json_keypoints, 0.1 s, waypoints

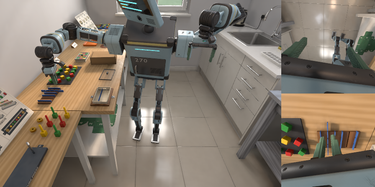R 434 -571 95, -3 -1 -100, 92 40 -3, 17. L 332 320 299, 0 0 -100, 0 -100 0, 110. Base. Camera 1206 154 675, -78 -15 -60, -19 98 1
{"right": {"points": [438.1, -569.4, 215.4, 417.7, -578.4, 96.0, 451.2, -563.9, 94.8]}, "left": {"points": [331.9, 320.0, 419.0, 331.9, 254.9, 299.0, 331.9, 384.9, 298.9]}, "base": [0.0, 0.0, 0.000]}

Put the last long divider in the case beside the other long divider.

{"right": {"points": [438.1, -616.6, 186.3, 418.4, -622.0, 66.6, 454.2, -614.9, 66.0]}, "left": {"points": [331.9, 319.8, 419.0, 332.0, 254.8, 299.0, 332.0, 384.8, 299.0]}, "base": [-0.1, -0.2, 0.000]}
